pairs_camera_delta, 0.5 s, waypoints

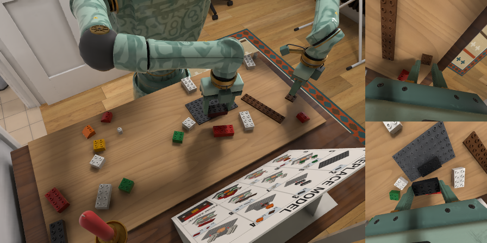R 107 -42 761, -1 57 82, 98 -16 12, 62. L 389 -114 844, 0 57 82, 64 -63 44, 29. Base. Camera 1470, 0 -57 -82

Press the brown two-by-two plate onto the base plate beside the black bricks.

R: position x=+9 y=-23 z=+31 rotation rx=+0.5 ry=-9.8 rz=-14.1 grip=-10 | L: position x=+0 y=+0 z=+0 | base forward=+0 left=+0 turn_left=+0.0
